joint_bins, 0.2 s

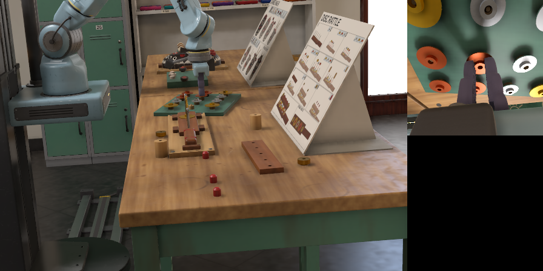R joints 16 40 -16 110 9 38 -54, 492 -224 40, 0 0 -100, 0 -100 0, 12. Torso joints 506. Base. Camera 397 -2209 405, 5 97 -25, 100 -6 -6

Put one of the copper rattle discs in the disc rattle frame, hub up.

135 123 126 121 119 143 121 1 128 128 128 128
